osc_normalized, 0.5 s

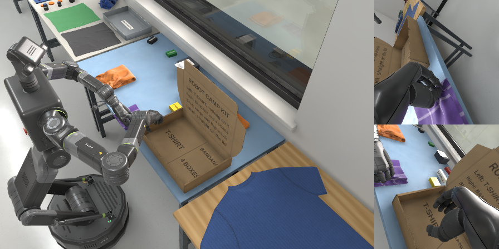R 427 -241 192, 8 6 -99, 79 61 10, 39, tips 15 20 124, 21 74 126, 4 74 126, -13 75 122, -28 76 109. L 385 -3 25, 29 2 -96, -5 100 1, 0, tips 17 -49 120, 21 -58 125, 4 -56 124, -12 -55 122, -27 -57 109. Base. Camera -55 -1234 1385, 39 55 -74, 82 -57 1

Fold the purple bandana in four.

[0.001, -0.003, -0.001, 0.000, 0.000, 0.000, 0.18, 0.000, 0.000, 0.000, 0.000, 0.000, 0.000, 0.000, 0.000, 0.000, 0.000, 0.000, 0.000, 0.000, 0.000, 0.000, -0.019, -0.090, 0.057, 0.385, 0.103, 0.012, 1.00, 0.003, -0.012, -0.002, 0.002, 0.013, -0.003, -0.002, 0.014, -0.002, 0.000, 0.008, 0.000, 0.000, 0.008, 0.000, 0.000, 0.000, 0.000]
